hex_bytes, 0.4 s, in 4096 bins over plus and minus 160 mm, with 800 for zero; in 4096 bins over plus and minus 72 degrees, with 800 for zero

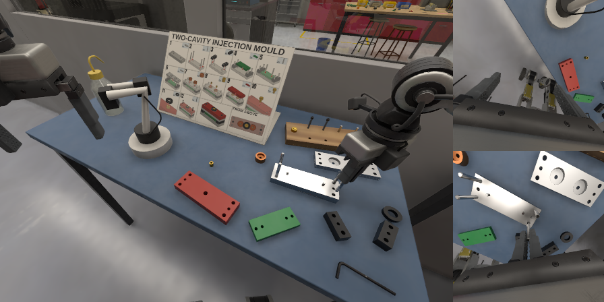R 269 319 235, 0 100 0, 95 0 31, 6. L -269 182 212, 0 100 0, 97 0 26, 110. Base. Camera 1254, 0 71 70, 100 0 0

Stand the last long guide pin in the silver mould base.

7FE7FF8E47F37FC800FF4800800800800800800000800800800
